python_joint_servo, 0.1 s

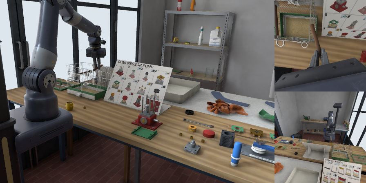R joints -6 22 89 3 57 -18, 513 57 1063, 19 6 -98, 37 -93 1, 11. Torso joints 531. Base. Camera -556 -877 1362, 82 49 -30, 52 -85 4
arm.servo_j([-0.102, 0.388, 1.560, 0.052, 0.993, -0.306])
arm.gripper.move(0.011)
torso.move(0.531)
base.move(0.000, 0.000, 0.000)

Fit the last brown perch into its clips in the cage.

arm.servo_j([-0.205, 0.476, 1.428, -0.001, 1.025, -0.042])
arm.gripper.move(0.000)
